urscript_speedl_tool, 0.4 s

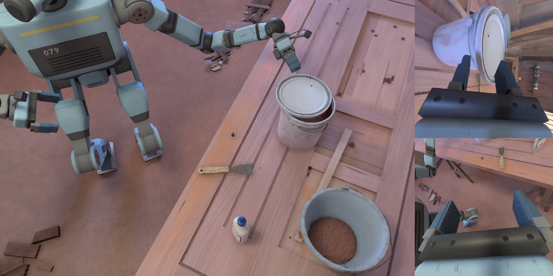R -489 820 623, 85 49 20, 16 12 -98, 94. L 303 986 947, 41 40 -82, -25 -82 -52, 45. Camera 2025, -3 84 54, 100 3 0

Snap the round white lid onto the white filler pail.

speedl(in_tool([0.000, 0.000, 0.000, 0.00, 0.00, 0.00]), a=5) # right
rq_move(0) # right
speedl(in_tool([-0.104, -0.004, -0.022, -0.62, 0.36, -0.82]), a=5) # left
rq_move(133) # left
